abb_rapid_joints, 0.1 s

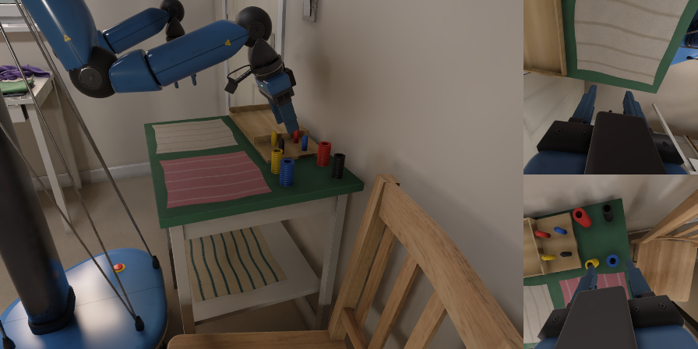R joints 9 12 100 3 -90 -8, 576 -282 967, 37 0 -93, 0 -100 0, 54. L joints 1 -4 118 0 -109 -93, 415 223 949, 9 0 -100, -100 3 -9, 50. Torso joints 778. Base. Camera 258 -992 1251, 30 82 -48, 94 -33 1
T_ROB_R: MoveAbsJ [9.0,11.6,99.6,3.2,-89.7,-8.3], vmax, fine, tool0;
T_ROB_R: g_MoveTo 54.0;
T_ROB_L: MoveAbsJ [1.5,-4.3,118.1,0.4,-108.7,-92.9], vmax, fine, tool0;
T_ROB_L: g_MoveTo 50.0;
Set_torso [777.6];
Set_base [0.0,0.0,0.0];

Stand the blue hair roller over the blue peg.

T_ROB_R: MoveAbsJ [9.0,11.8,100.0,3.2,-90.3,-8.3], vmax, fine, tool0;
T_ROB_L: MoveAbsJ [1.5,-4.2,118.5,0.4,-109.1,-92.8], vmax, fine, tool0;
Set_torso [752.1];
Set_base [0.0,0.1,0.0];
